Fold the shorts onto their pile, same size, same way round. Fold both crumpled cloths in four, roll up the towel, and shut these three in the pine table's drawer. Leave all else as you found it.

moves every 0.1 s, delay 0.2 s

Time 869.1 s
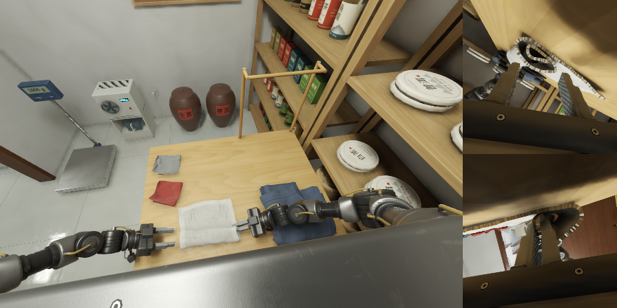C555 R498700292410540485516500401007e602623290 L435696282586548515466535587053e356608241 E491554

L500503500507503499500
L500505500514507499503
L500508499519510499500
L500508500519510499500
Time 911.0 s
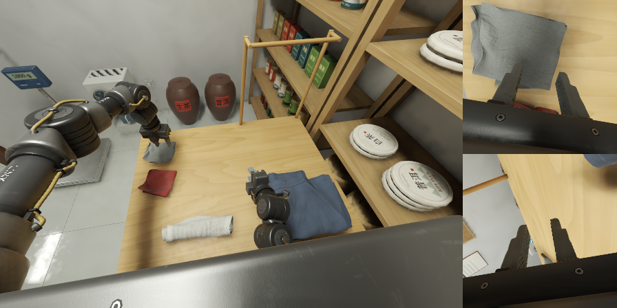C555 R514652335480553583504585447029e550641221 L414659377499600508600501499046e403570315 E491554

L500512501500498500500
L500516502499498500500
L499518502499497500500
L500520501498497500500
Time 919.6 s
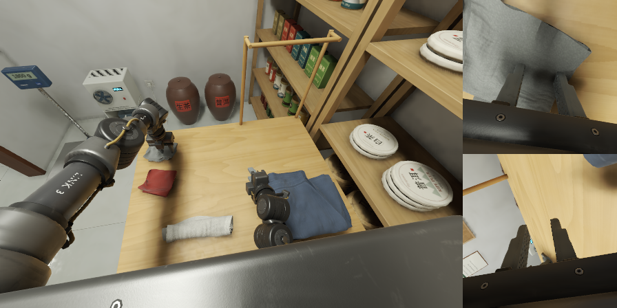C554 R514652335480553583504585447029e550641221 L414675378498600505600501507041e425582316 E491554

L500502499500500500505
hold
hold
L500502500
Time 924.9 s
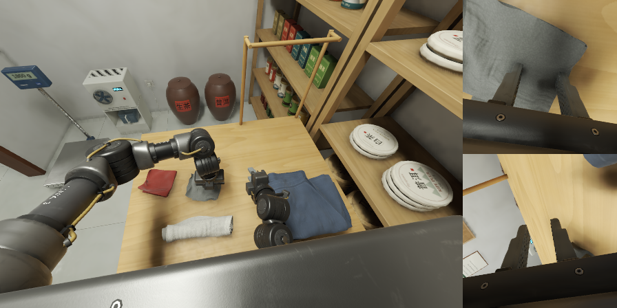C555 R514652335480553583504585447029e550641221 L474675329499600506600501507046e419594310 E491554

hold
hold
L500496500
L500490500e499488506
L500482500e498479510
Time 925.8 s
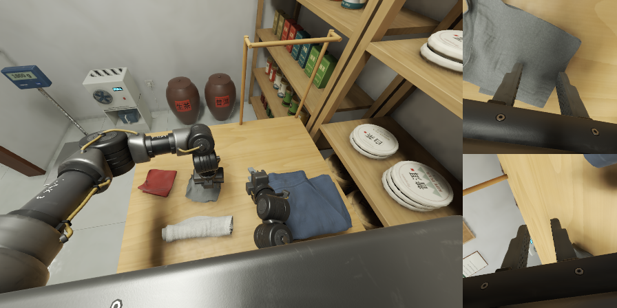C555 R514652335480553583504585447029e550641221 L474668328499600506600501505046e418587313 E491554

L464469510505513501500e466443507
L456472512505513500500e459447500
L452474513505513500500e453460492
L451479514505513500500e450475485
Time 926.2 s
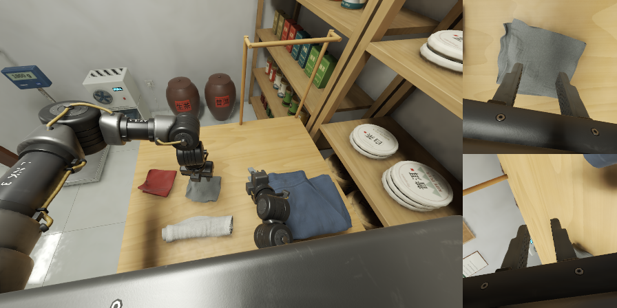C555 R514652335480553583504585447029e550641221 L461654332500599515599502487046e405564317 E491554

L453483516505513501500e451484482
L455488517506511502500e460487482
L458492517506509502500
L459492519507507503500
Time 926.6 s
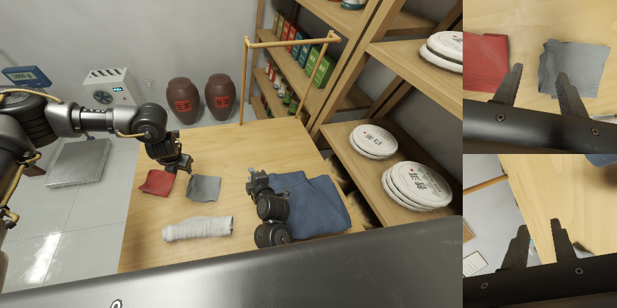C555 R515652335480553583504585447029e551641221 L445648337502598520596504473046e391557313 E491554

L460492520507507503500
L459493521507507503500e469502478
L457494523506507503500e468502477
L457496524506507503500e472501478
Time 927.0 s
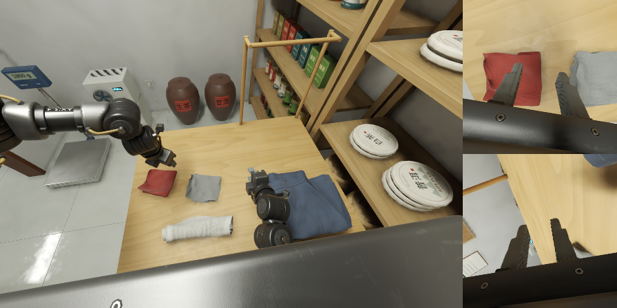C555 R514652335480553583504585447029e550641221 L430645344501596529593510464046e378554306 E491554

L459496525507507503500e477498480
L463497523506507503500
L468497520505506502500
L476499515504504501500
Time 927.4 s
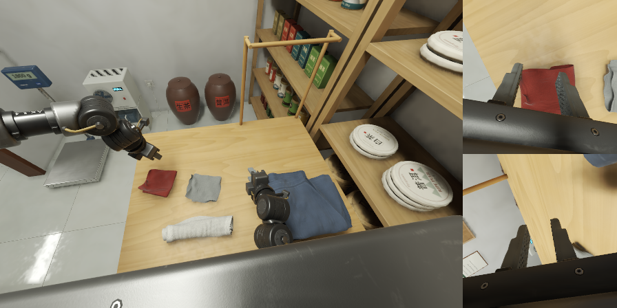C555 R515652335480553583504585447029e551641221 L414643353500593536589517457046e367555297 E491554

L484499511503503501500
L492500505
hold
L500500500
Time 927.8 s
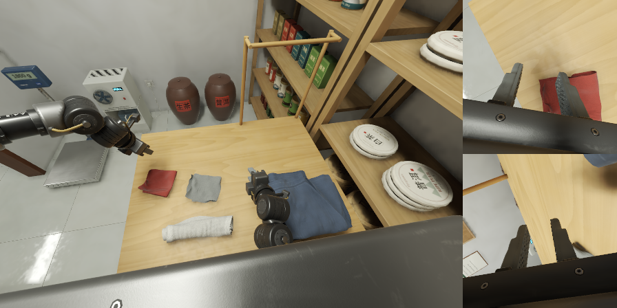C555 R515652335480553583504585447029e551641221 L405643358501592540586520452046e363555292 E491554

hold
hold
B497500500
B488500500
B475500500
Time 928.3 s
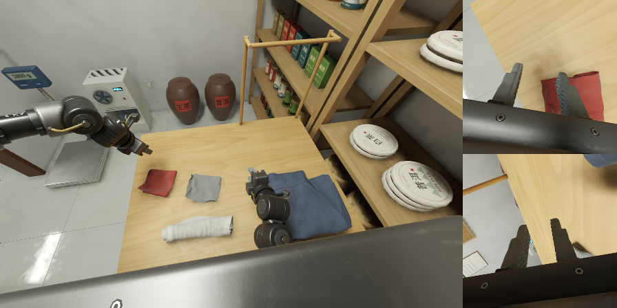C555 R515652335480553583504585447029e551641221 L404643359501591540585520452046e362555292 E491554

B461500500
B450500500
B442500500
B436500500
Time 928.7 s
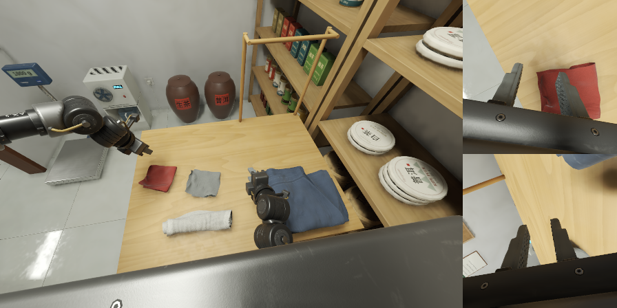C555 R515652334480553582504584447029e551641219 L405643358501592540585520452046e362555291 E491554

B433500501
B432500501
B435500500
B442500500
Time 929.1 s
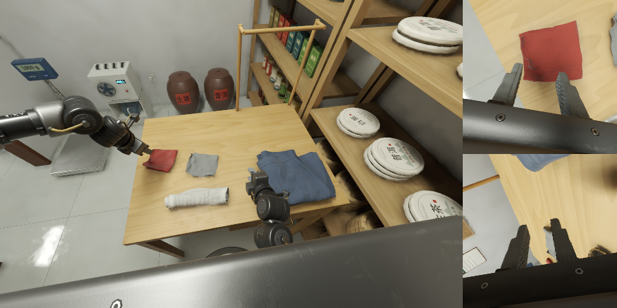C555 R515652335480553583504585447029e551641220 L404643358501591540585520452046e362555292 E491554

B451500500
B462500500
B475500500
B488500500
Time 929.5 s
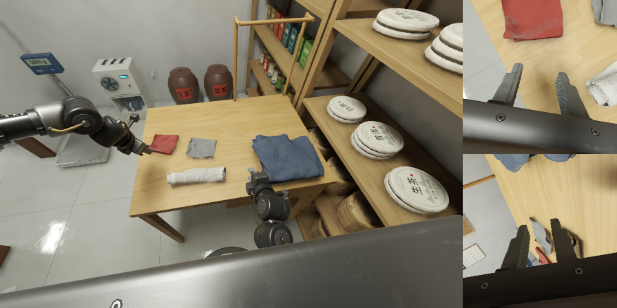C554 R514652335480552583504585447029e550641222 L404642359501591541585521452046e362555293 E491554

hold
hold
hold
hold
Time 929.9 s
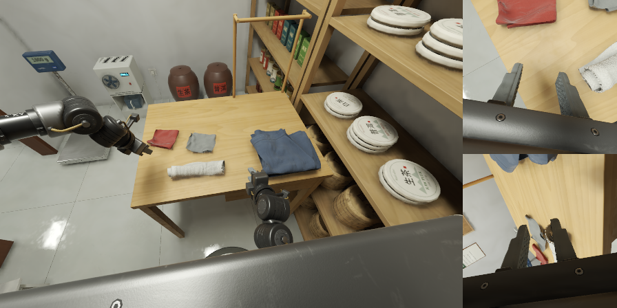C554 R514652335480552583504585447029e551641221 L404642359501591541585521452046e362555293 E491554

hold
hold
hold
hold
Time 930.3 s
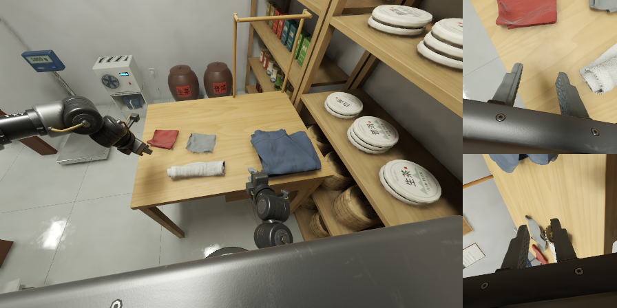C554 R515652335480553583504585447029e551641221 L404643359501591541585520452046e362555292 E491554

R503501497
R506502492
R511505485499501499500
R515507481
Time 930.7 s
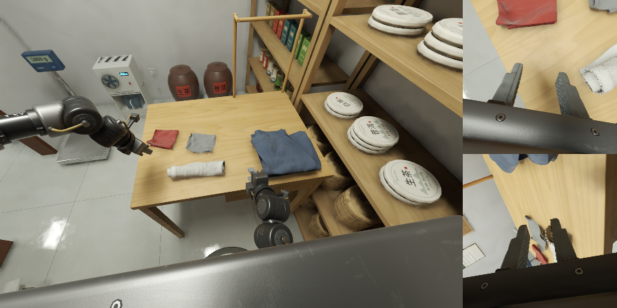C555 R515652335480553583504585447029e551641220 L404643358501591540585520452046e362555292 E491554

R520511477498501498500
R523514475498501498503
R524517476498501497500
R523518479498501498500
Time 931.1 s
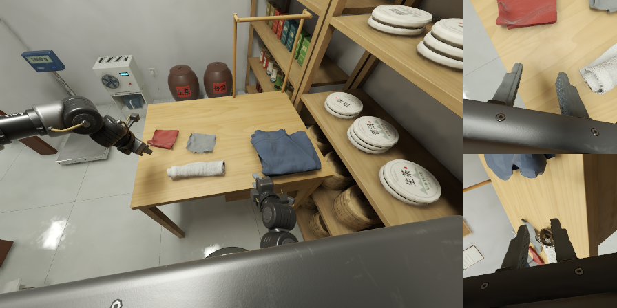C555 R520655328481554582505584446029e557639214 L405643359501591540585520452046e362555292 E491554

R522520484498501498500
R521522488498501498500
R521524492498501498500
R520526494
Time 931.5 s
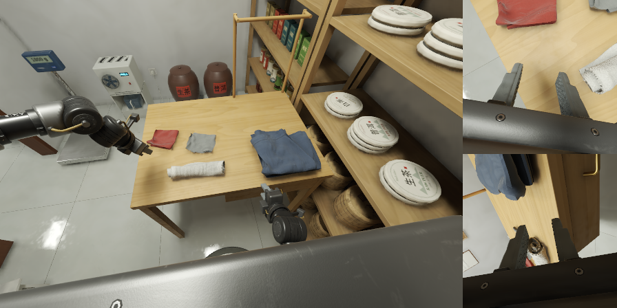C555 R529661320484557581507582443032e568636207 L404643359501591540585520452046e362555292 E491554

R520528495498500499500
R519530496498500499500
R519532497498500499500
R518534497498501499500
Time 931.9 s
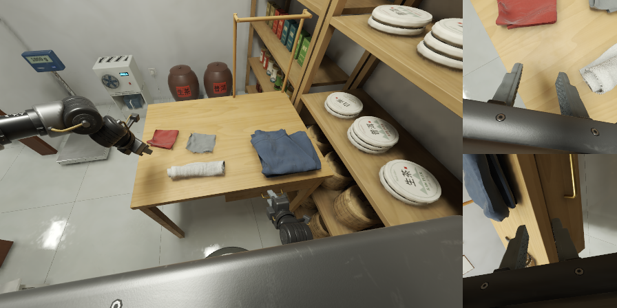C555 R537672317486559579508581441032e581633206 L404643359501591540585520452046e362555292 E491554

R517532498
R513528499499500499500
R510521500499500499500
R506515501
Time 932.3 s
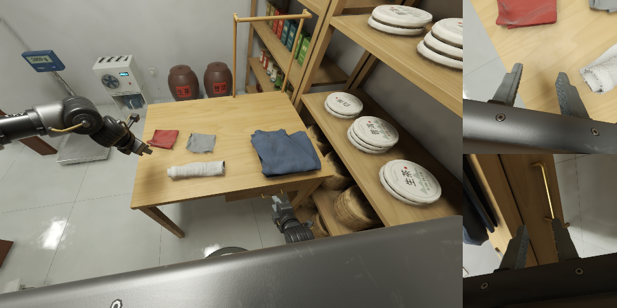C555 R544684316487561578508579440032e587633208 L404643358501591540585520452046e362555292 E491554

R503507501
hold
hold
hold
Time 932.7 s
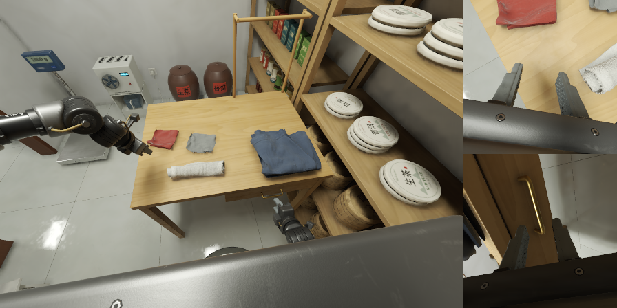C555 R546690317488562578509579439032e587633209 L404643358501591540585520452046e362555292 E491554

R500501500
R501502502
R501502503501500500500
R501502505502500500500
R500503505502500500500
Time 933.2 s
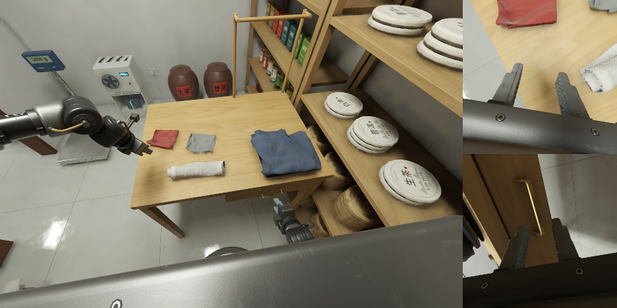C555 R546690317488562578509579439032e587633210 L404643359501591540585520452046e362555292 E491554

R500504505502500500496
R500504505
R500504505502500500500
R500504506
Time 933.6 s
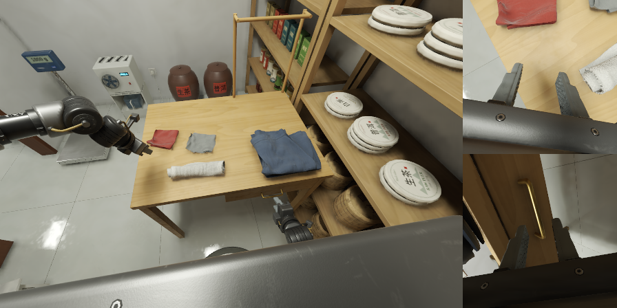C555 R546691319488560579509580441028e587634211 L404643358501591540585520452046e362555292 E491554

R500504505502500501497
R500503506e503502507
R501503505502500500500
R500503506
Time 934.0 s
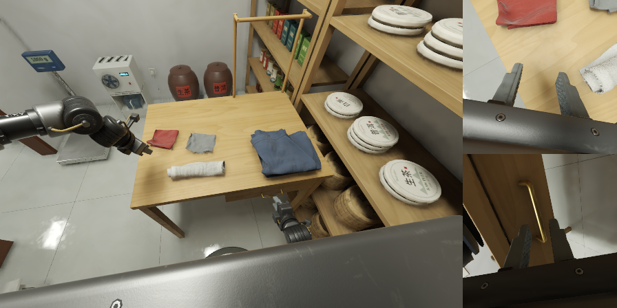C555 R546693321488558581508582443025e586634213 L404643358501591540585520452046e362555292 E491554

R500503505502500500500
R499503505
R500503505
R499503506501500500500
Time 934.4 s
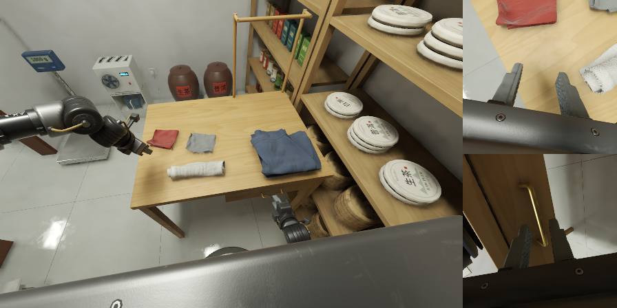C555 R546694323488556582509583445025e587635215 L404643358501591540585520452046e362555292 E491554

R500504506
R499504505501500500500
R499503505
R499504505
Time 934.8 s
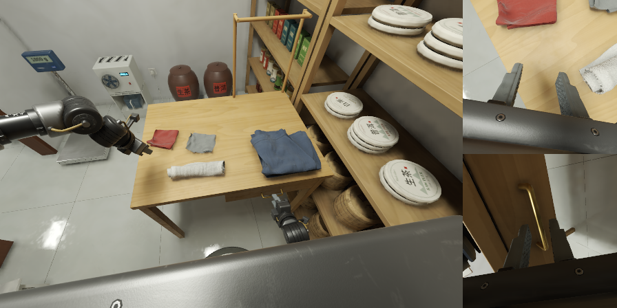C555 R546695325488555583509584446025e586636216 L404643358501591540585520452046e362555292 E491554

R499504505
R500504505500500500497
R499503506
R500503506
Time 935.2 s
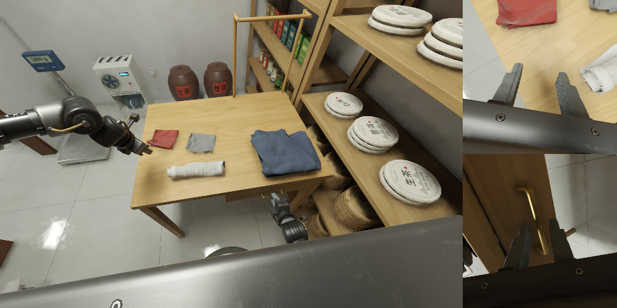C555 R546697327488555583509584446025e585637218 L404643358501591540585520452046e362555292 E491554

R499503506
R500503504
R499502504
hold
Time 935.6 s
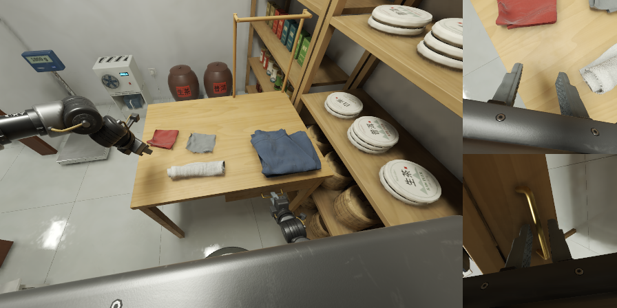C555 R545698330488555583509584446022e584638220 L404643358501591540585520452046e362555292 E491554

hold
hold
R500501500500500500497
R500501501500500500494
R500501502
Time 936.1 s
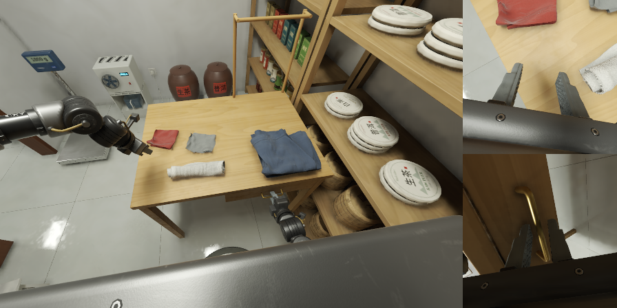C555 R545698330488555583509584446022e584638221 L404643358501591540585520452046e362555292 E491554

R500500502
R500501502
hold
R500500501500500500483
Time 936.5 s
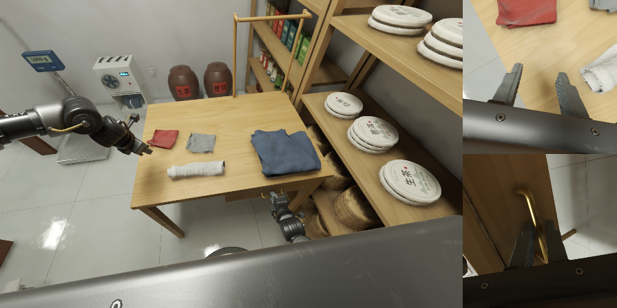C555 R545699331488555583509584446016e584638222 L404643358501591540585520452046e362555292 E491554

hold
hold
hold
hold
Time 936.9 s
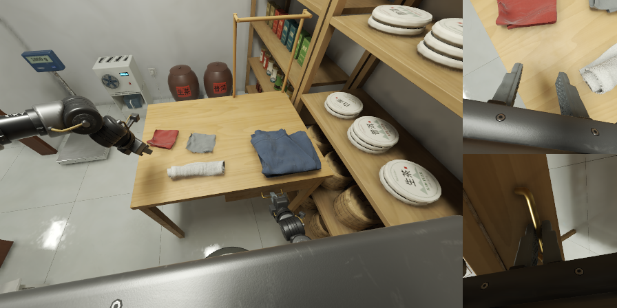C555 R545699331488555583509584446008e583639222 L404643358501591540585520452046e362555292 E491554

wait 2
R500500498
R501500494
R501500490
R502500484
R503500479
R503500476
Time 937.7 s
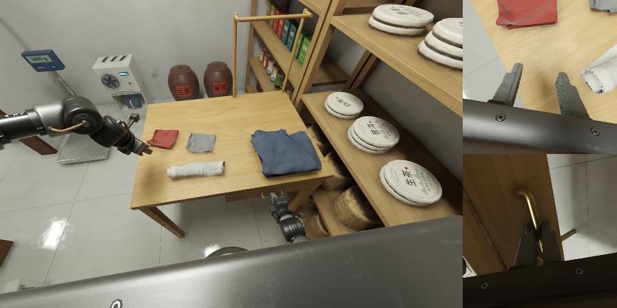C555 R546699330488554583509584446008e584638221 L404643358501592540585520452046e362555291 E491554

R503500476
R503500476
R503500476
R503500476
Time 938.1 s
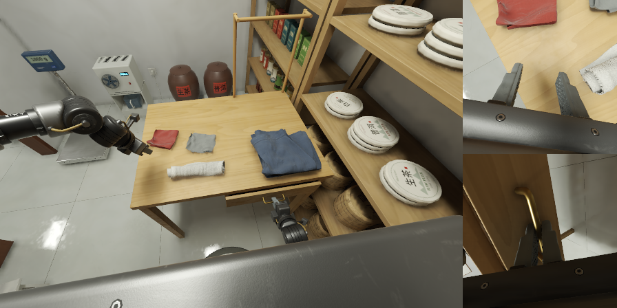C555 R547699324488554583509584447008e585637216 L404643358501591540585520452046e362555292 E491554

R502500476
R502500476
R502500475
R502500475
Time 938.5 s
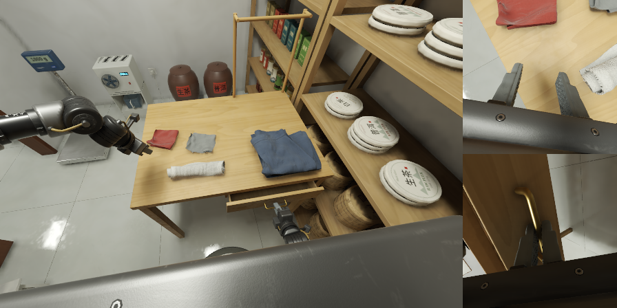C555 R548699317488554583510584447008e586634211 L404643358501592540585520452046e362555292 E491554

R502500475
R502500476
R501500476
R501500476
